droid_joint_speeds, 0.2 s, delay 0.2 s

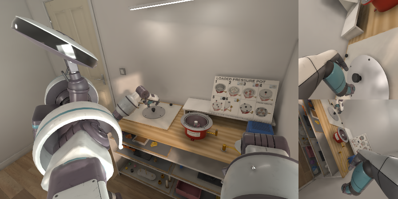R joints 46 103 -36 128 86 -34 -28, 545 -452 1138, 37 -27 -89, 58 81 -1, 34, tips 21 21 153, 21 96 155, 9 54 93. L joints 24 28 8 113 11 -82 -17, 648 494 929, 6 46 -88, -99 13 0, 34, tips 21 -20 153, 21 -96 155, 8 -54 93. Torso joints 527. Base. Camera 76 -598 1640, 39 79 -46, 87 -49 -10

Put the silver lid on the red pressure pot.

[0.00, 0.00, 0.00, 0.00, 0.00, 0.00, 0.00, 0.71, 0.000, 0.000, 0.000, 0.000, 0.000, 0.000, 0.000, 0.000, 0.000, -0.05, -0.03, -0.02, -0.15, -0.03, 0.21, 0.00, 0.71, 0.000, 0.000, 0.000, 0.000, 0.000, 0.000, 0.000, 0.000, 0.000, 0.000, 0.000, 0.000, 0.00]
